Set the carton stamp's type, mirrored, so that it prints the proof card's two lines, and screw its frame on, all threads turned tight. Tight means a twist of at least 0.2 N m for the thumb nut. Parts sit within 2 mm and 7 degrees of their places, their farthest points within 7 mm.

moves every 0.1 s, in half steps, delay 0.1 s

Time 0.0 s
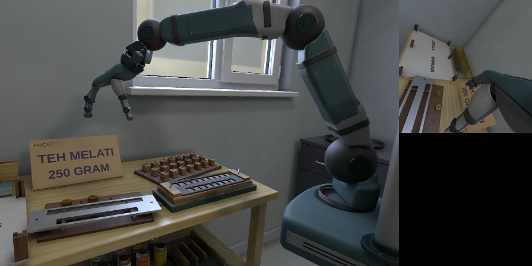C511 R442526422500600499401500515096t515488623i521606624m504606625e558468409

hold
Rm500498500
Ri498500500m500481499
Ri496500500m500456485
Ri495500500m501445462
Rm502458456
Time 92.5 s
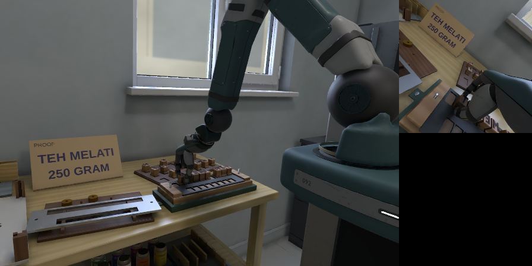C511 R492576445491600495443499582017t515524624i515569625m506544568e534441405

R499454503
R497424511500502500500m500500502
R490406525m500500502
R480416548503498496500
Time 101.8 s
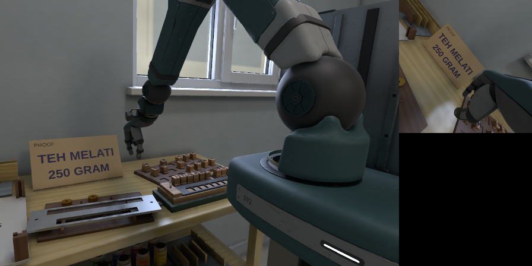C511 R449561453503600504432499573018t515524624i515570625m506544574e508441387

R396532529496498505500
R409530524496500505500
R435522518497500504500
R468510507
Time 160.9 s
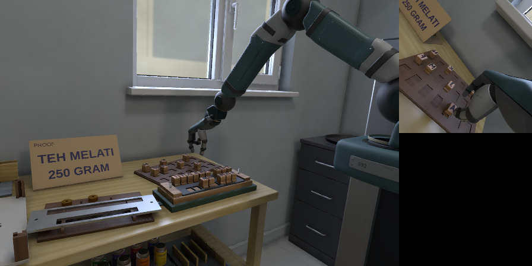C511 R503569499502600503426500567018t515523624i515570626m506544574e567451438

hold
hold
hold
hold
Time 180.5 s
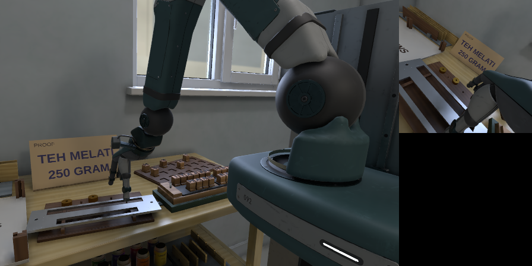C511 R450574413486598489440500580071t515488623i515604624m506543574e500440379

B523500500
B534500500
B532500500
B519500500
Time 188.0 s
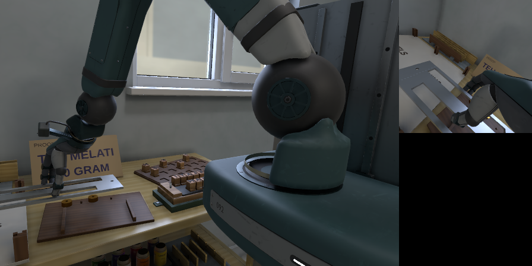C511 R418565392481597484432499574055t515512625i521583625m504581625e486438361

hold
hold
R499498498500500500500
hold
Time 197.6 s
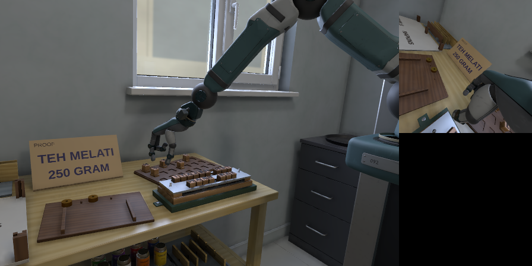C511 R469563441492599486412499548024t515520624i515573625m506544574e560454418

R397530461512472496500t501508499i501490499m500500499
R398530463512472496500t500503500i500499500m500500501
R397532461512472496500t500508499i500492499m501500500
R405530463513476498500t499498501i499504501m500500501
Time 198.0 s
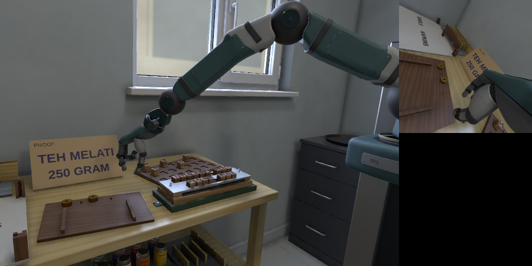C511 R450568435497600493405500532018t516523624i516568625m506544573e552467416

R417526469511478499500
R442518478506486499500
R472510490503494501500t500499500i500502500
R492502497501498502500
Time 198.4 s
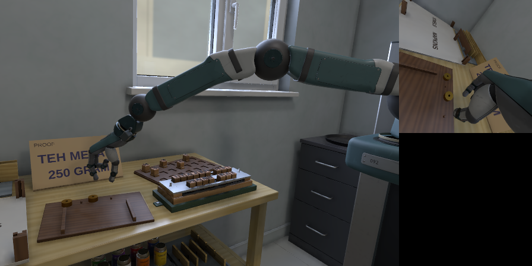C511 R433574428501600500402501517021t515522625i515572626m506544574e543490413

R500498500
hold
B504500500
B517500500
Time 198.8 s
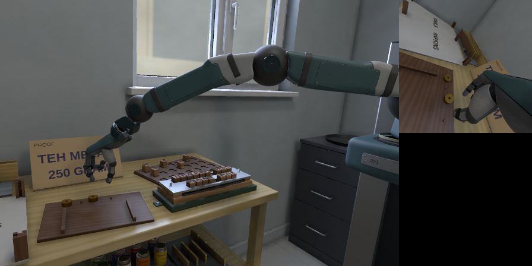C511 R433574428500600500401500517021t515522624i515572626m506544574e543490413

B533500500
B546500500
B548500500
B540500500
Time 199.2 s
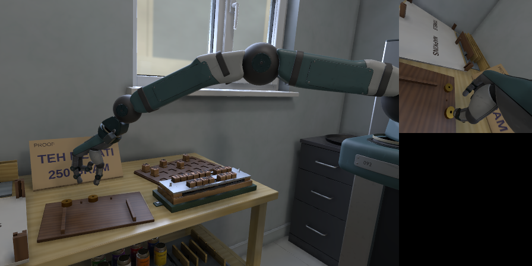C511 R423574422500600500401500517021t515522624i515572626m506544574e534489407

B524500500
hold
hold
hold
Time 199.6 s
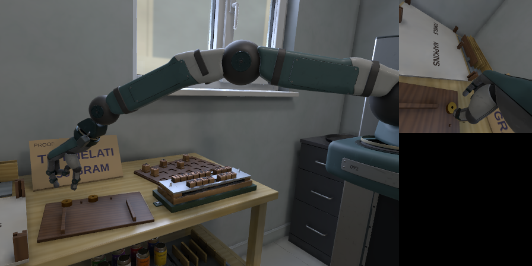C511 R414574416500600500401500517021t515522624i515572626m506544574e525489401

hold
hold
hold
R499520498
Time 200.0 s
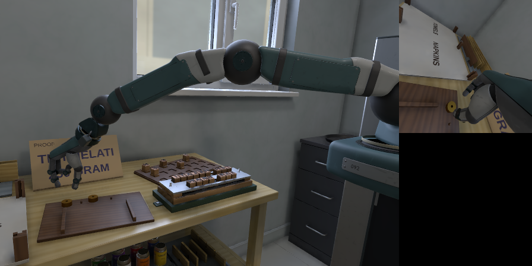C511 R414574416500600500401500517021t515522624i515572626m506544574e525489401

R498542496
R500554496
R499546498t500502500i500498500
R502534499t500506499i500494499m500500499
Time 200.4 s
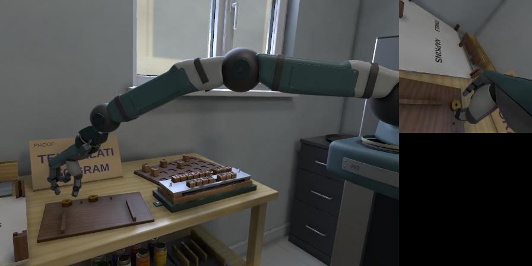C511 R414580415500600500401500517021t515522624i515572626m506544574e524494401

R500520500t500505500i500495500m501500500
R500510500t500504500i500495500
Rt500503500i500496500m500500501
R500502500t500501500
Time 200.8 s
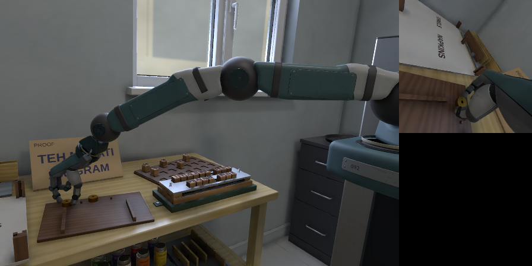C511 R414585415500600500401500517014t515527624i516567626m507543574e524499401

Rt500505499i500494499m499500498
Rt501509498i501491498m500500497
Rm500500497
R500500500t501511497i501490497m500500497
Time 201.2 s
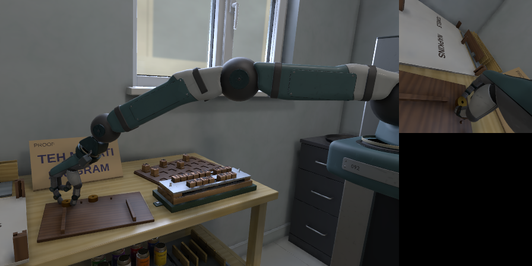C511 R414585415500600500401500517011t515528624i515565625m506543572e524499401

R500494500m500500497
R500482500m500500497
R500454500m500500497
R504428500
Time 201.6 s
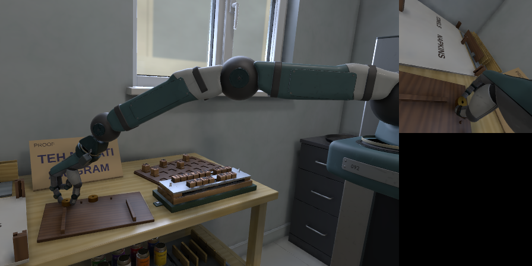C511 R414584415500600500401500517011t515528624i515565625m506544569e524498401

R525416505500502500500m500500497
R549424513
R578450521500504500500m500500497
R599478526500506500500
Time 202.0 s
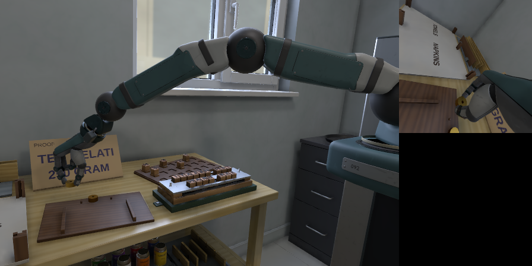C511 R419569416500600500402500518011t515528624i515565625m506544566e527480401

R610496527499508498500
R610502527499508498500m500501499
R609502528499508498500
R609502528499508498500
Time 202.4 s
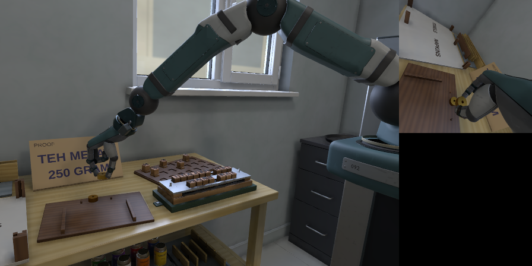C511 R442567422499600500403499523011t515528624i515565625m506544563e539456403

R609500529499510498500
R609502528499510498500
R609502528499510498500
R607502528501510497500
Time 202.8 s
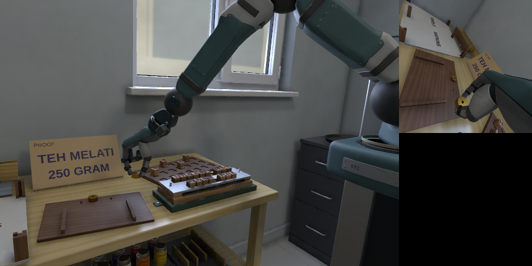C511 R462567426499600500404499529011t515528624i515565625m506545563e546448405

R597500527499510498500
R579500522499510498500
R545500513
R517500507
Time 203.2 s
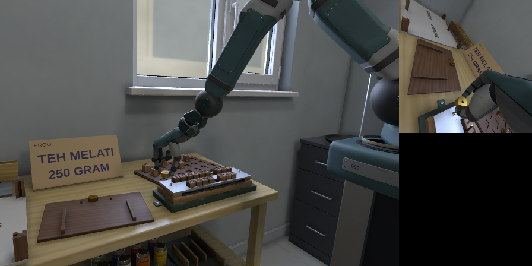C511 R481567431499600500407499536011t515528624i515565625m506545563e555440407

hold
hold
hold
hold
R498516501
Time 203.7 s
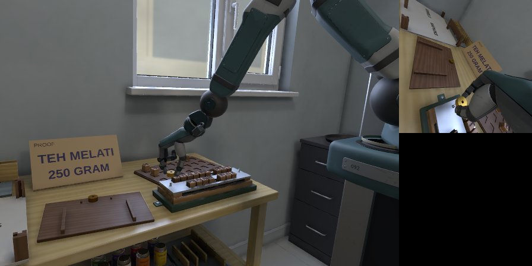C511 R483567432500600500407500537011t515528624i515565625m506545563e556440407

R498528501
R500530500
R500522500t500510498
R500516500
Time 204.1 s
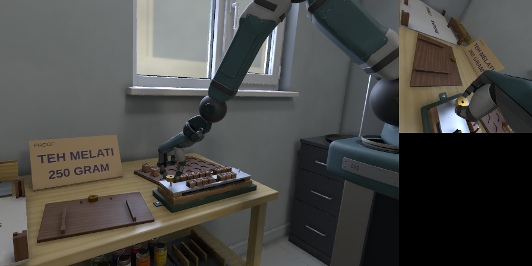C511 R483571432500600500407500537011t515528624i515565625m506545563e553442408

R498510501
R498508501
hold
R500502500
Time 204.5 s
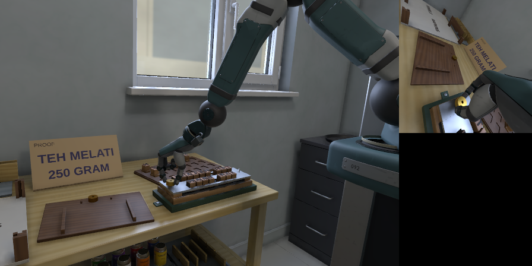C511 R483574432500600500407500537011t515528624i515564625m506545563e551444409

Rt500509498i501492498
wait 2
Rt501505499i501495499m500500501
Rt500496500i500504500m500500502
Rt498495500i502505500m500500503
Rt493497500i507503500m500500503
Rt487502500i512498500
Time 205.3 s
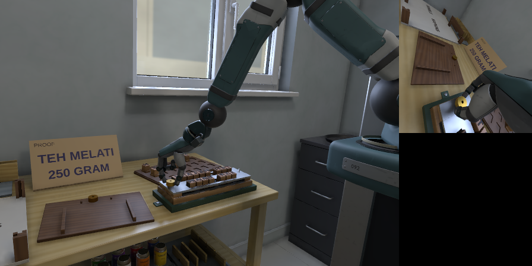C511 R483574432500600500407500537017t514524624i516568625m506545565e551444409

Rt485507500i514493500m500500502
Rt490508500i510492500
Rt498510500i502491499m500500502
Rt506511499i495489497
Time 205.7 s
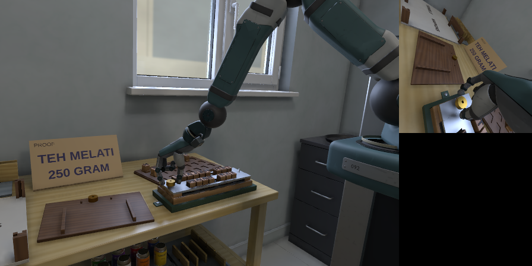C511 R483574432500600500407500537010t499529625i531563625m506544568e551444409

Rt510512499i493488497
Rt511507500i495492498
Rt510506500i495493498m500500501
Rt511507499i495493497
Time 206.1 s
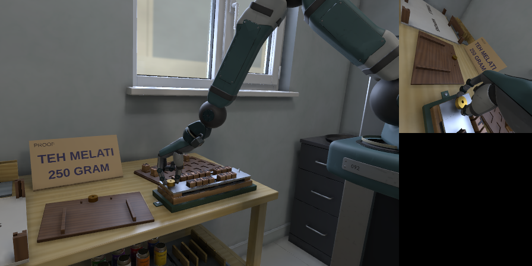C511 R483574432500600500407500537002t501533625i528557625m506544569e551444409

Rt511507498i494493496
Rt512508497i494493496
Rt512509497i493493496
Rt512510497i494492497
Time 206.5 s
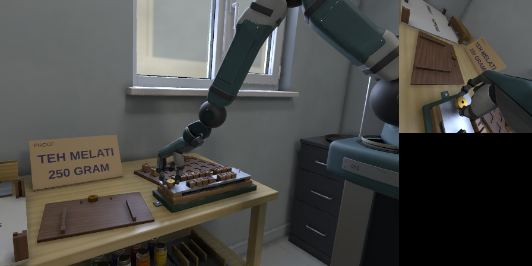C511 R483574432500600500407500537007t505530625i524560625m506544570e551444409

Rt511511497i495491497
Rt509512497
Rt504499500i498502500
Rt502496500i499505500
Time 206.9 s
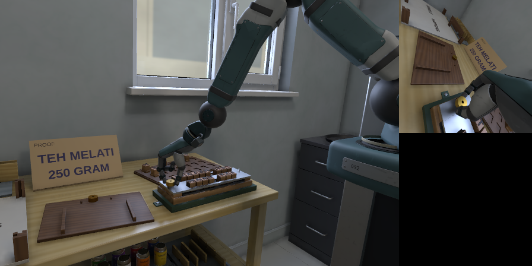C511 R483574432500600500407500537011t513528625i516564625m506544570e551444409

Rt501496500i500505500
Rt496497500i504503500
Rt489501500i510499500
Rt485506500i514494500
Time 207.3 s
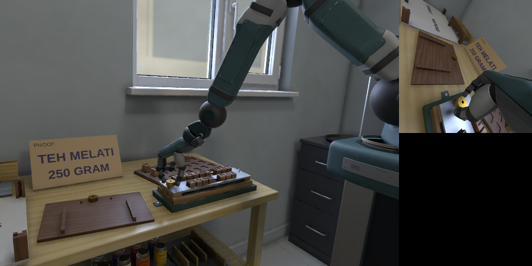C511 R483574432500600500407500537017t514524625i517569625m506545570e551444409

Rt486508500i512492500
Rt495509499i505492499
Rt504511499i498490498
Rt510512499i494488497
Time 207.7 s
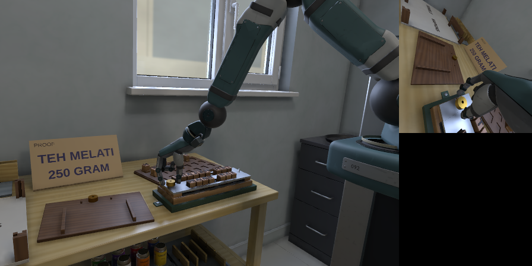C511 R483574432500600500407500537005t498532624i531560625m506545570e551444409

Rt511507500i494491498
R500500500
Rt510506499i494493497
Rt511507498i495493496
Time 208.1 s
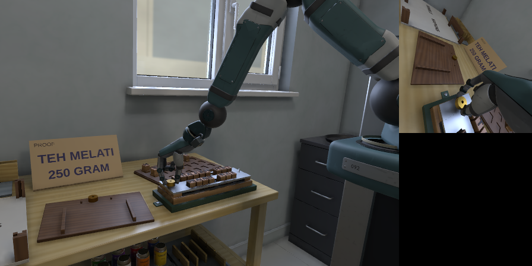C511 R483574432500600500407500537003t502533625i528558625m506545570e551444409

Rt512508498i494493496
Rt512509497i494493496
Rt512510497i494492497
Rt511511497i494491497
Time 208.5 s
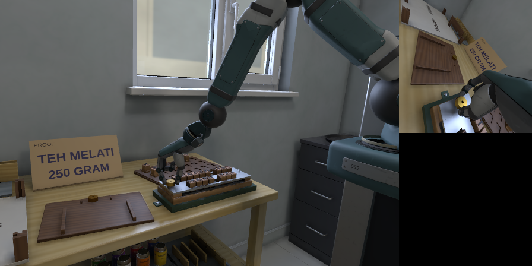C511 R483574432500600500407500537009t507529625i522562625m506545570e551444409

Rt510511497
Rt504499500i496501500
Rt502497500i499503500
Rt501496500i499505500
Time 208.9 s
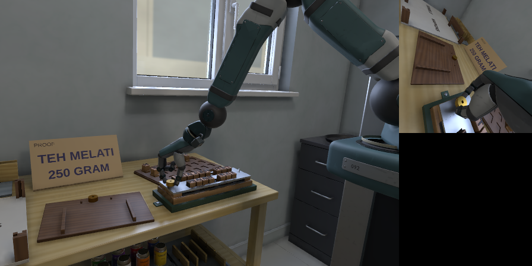C511 R483574432500600500407500537012t514527625i516564625m506545570e551444409

Rt498497500i502503500
Rt492499500i508501500
Rt486504500i513496500
Rt486507500i514493500
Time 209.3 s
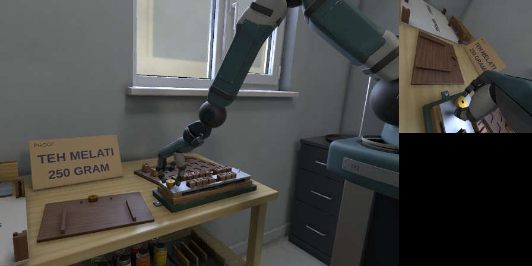C511 R483574432500600500407500537017t511524625i518568625m506545570e551444409

Rt491509499i508492499
Rt500510499i500491498
Rt508512499i495489497
Rt510511499i494489497
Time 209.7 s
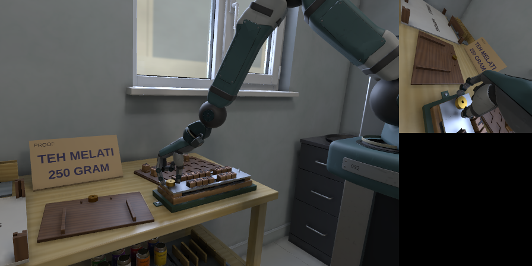C511 R483574432500600500407500537004t498533624i530559625m506545570e551444409

Rt510507500i495492498
Rt511506500i495493498
Rt511506499i494493497
Rt512507498i494493497
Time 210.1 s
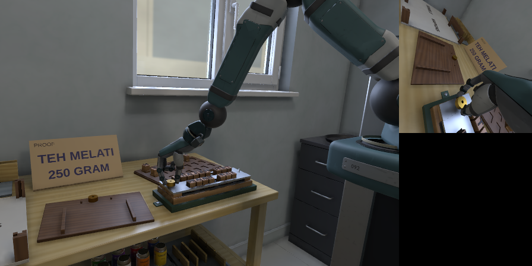C511 R483574432500600500407500537004t502533625i527559625m506545570e551444409

Rt512508497i494493496
Rt512509497i494492496
Rt511510497i494491497
Rt510511497i495490497
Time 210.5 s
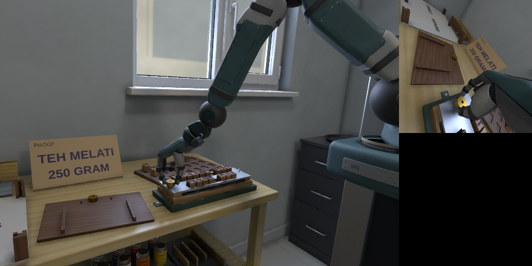C511 R483574432500600500407500537010t508529624i521563625m506545570e551444409

Rt509512497
Rt503498500i498502500
Rt502495500i500505500
Rt500496500
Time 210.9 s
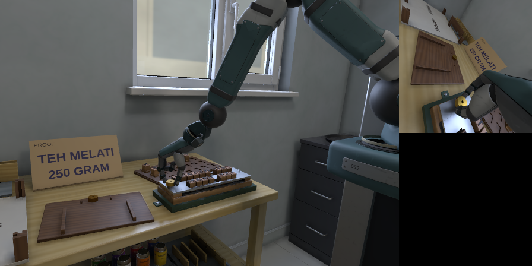C511 R483574432500600500407500537012t514527625i515564625m506545570e551444409

Rt495498500i506502500
Rt488502500i511498500
Rt485506500i514494500
Rt488508500i510492500
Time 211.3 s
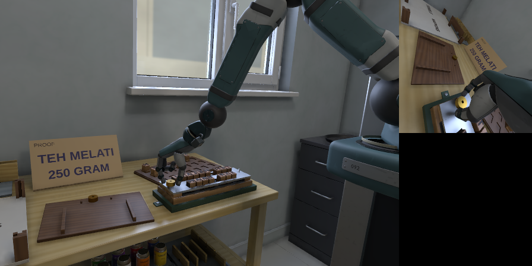C511 R483574432500600500407500537016t506525625i524567625m506545570e551444409

Rt497509499i504492499
Rt505511499i497490498
Rt510512499i494488497
Rt510507500i494492498
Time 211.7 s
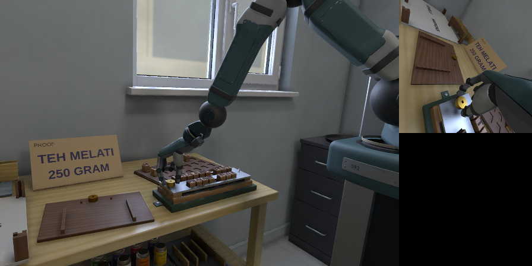C511 R483574432500600500407500537003t500533624i530558625m506545570e551444409

Rt510507499
Rt510507499i494493497
Rt511508498
Rt511508498i494493496
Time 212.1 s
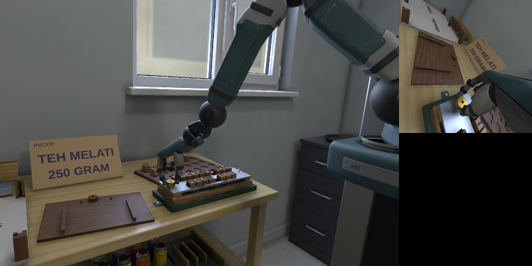C511 R483574432500600500407500537005t503532625i527559626m506545570e551444409

Rt512509497i494492496
Rt512510497i494492496
Ri495490497
Rt509512497i496490497
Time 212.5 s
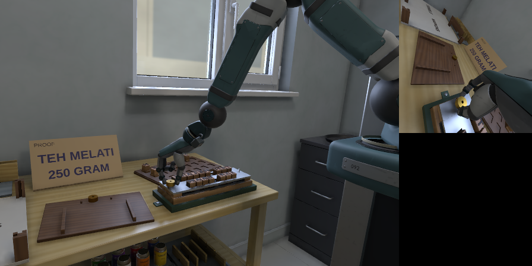C511 R483574432500600500407500537010t509529625i521563625m506545570e551444409

Rt503499500i496501500
Rt502496499i499504499
Rt501495499i500505499
Rt497497500i503503500
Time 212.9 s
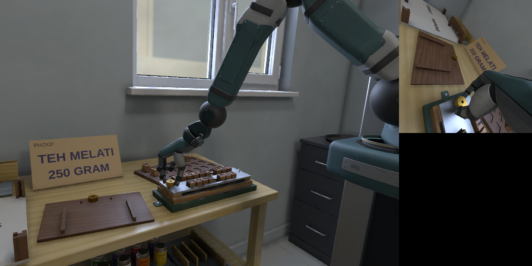C511 R483574432500600500407500537015t514526624i515566625m506545570e551444409

Rt491500500i509500500
Rt485505500i513495500
Rt486508500i513492500
Rt493509500i507492500
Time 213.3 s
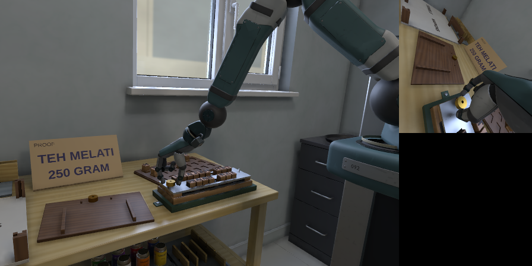C511 R483574432500600500407500537016t506525624i524567625m506545570e551444409

Rt502510500i499491499
Rt508512499i494489497
Rt509511499i493489497
Rt510507499i495492497
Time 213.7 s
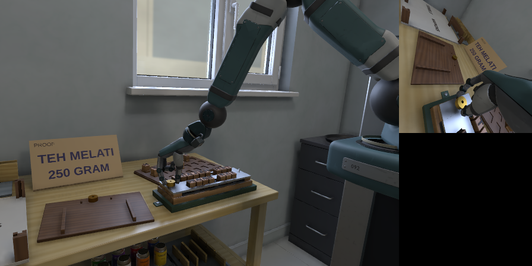C511 R483574432500600500407500537002t500534625i529558625m506545570e551444409

Rt510507499
Rt511507499i495493497
Rt512507498i494493497
Rt512508497i493493496
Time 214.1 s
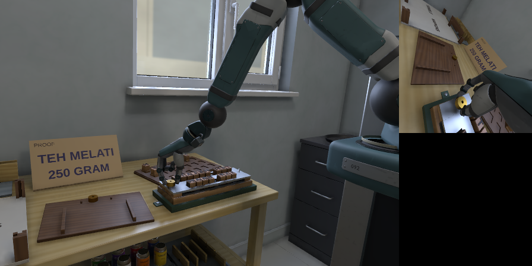C511 R483574432500600500407500537004t502532625i527559625m506545570e551444409

Rt512509497i493492496
Rt511511497i494491497
Rt510512497i496490497
hold
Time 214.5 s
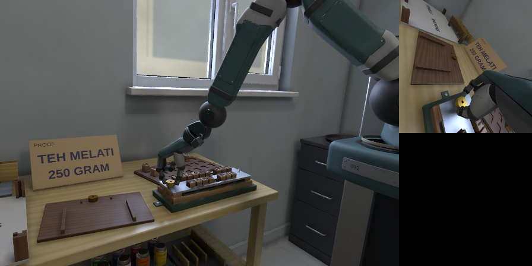C511 R483574432500600500407500537011t510528625i519563625m506545570e551444409

Rt502498500i498502500
R500500500t501495500i499505500
Rt499496500i501505500
Rt494498500i507502500
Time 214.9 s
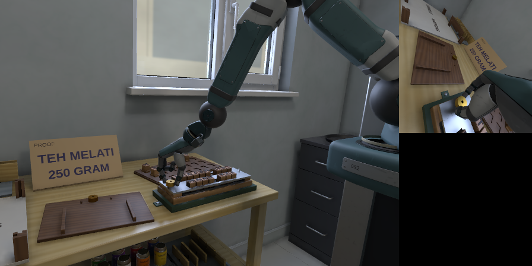C511 R483574432500600500407500537014t514526625i515566625m506545570e551444409

Rt487503500i512497500
Rt485507500i514493500
Rt490508499i510492499
Rt498510499i502491499
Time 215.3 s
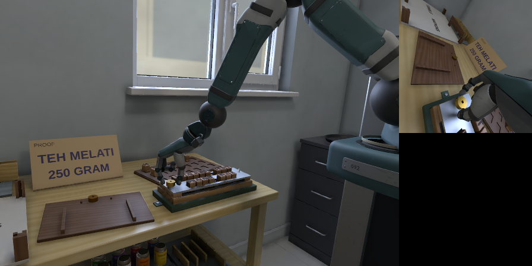C511 R483574432500600500407500537012t500528625i529564625m506545570e551444409

Rt506511499i495489498
Rt510512499i493488497
Rt511507500i495492498
Ri495493497
